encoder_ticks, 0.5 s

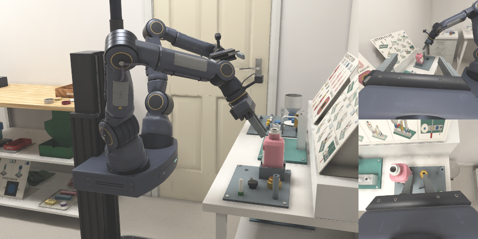R joints 28 20 49 103 120 -45 43, 547 -185 182, 59 4 -81, 6 -100 0, 26. L joints 3 -10 -33 108 63 91 57, 361 263 356, 47 -88 -7, -87 -44 -22, 110. Torso joints 413. Base. Camera 637 -1323 519, -29 92 -26, 95 30 -2
2364,2278,2610,3216,3419,1533,2533,26,2080,1934,1674,3272,2760,3078,2698,110,413,0,0,2048

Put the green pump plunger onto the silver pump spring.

2506,2214,2535,3355,3382,1702,2559,26,2079,1934,1675,3272,2760,3077,2698,110,413,0,0,2048
